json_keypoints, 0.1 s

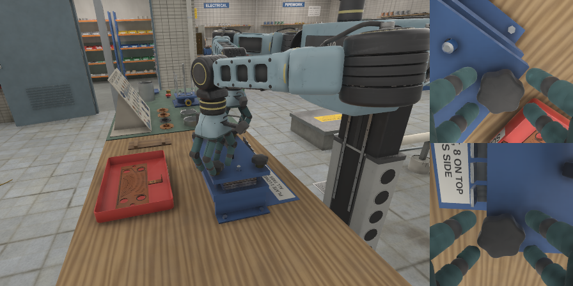R 355 -100 992, 0 -1 -100, 100 7 0, 41, tips 19 -29 131, 19 28 131, -19 29 131, -19 -28 131. L 474 116 992, 1 0 -100, 81 59 0, 41, tips 18 29 131, 19 -29 131, -19 -29 131, -19 29 131. Base. Camera 600 641 1291, -22 -89 -41, -97 25 -3
{"right": {"points": [354.3, -99.8, 1111.7, 324.1, -102.5, 991.6, 385.1, -98.3, 991.7], "thumb": [18.6, -29.0, 130.7], "index": [18.6, 28.3, 131.3], "middle": [-18.6, 29.0, 131.2], "ring": [-18.6, -28.4, 131.3]}, "left": {"points": [473.8, 116.1, 1112.2, 499.1, 133.9, 992.3, 449.7, 97.7, 992.2], "thumb": [18.4, 28.6, 130.5], "index": [18.6, -28.9, 131.0], "middle": [-18.6, -29.0, 130.7], "ring": [-18.6, 28.9, 130.9]}, "base": [0.0, 0.0, 0.000]}

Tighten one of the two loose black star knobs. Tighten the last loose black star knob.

{"right": {"points": [354.2, -100.1, 1111.2, 332.7, -121.5, 991.1, 376.8, -79.1, 991.2], "thumb": [18.7, -28.9, 130.2], "index": [18.6, 28.2, 131.4], "middle": [-18.6, 29.7, 130.8], "ring": [-18.6, -28.3, 131.3]}, "left": {"points": [473.8, 115.9, 1112.1, 480.6, 145.3, 992.0, 466.2, 86.2, 992.2], "thumb": [18.4, 28.4, 130.5], "index": [18.6, -29.2, 131.2], "middle": [-18.6, -29.6, 130.6], "ring": [-18.6, 29.3, 130.8]}}
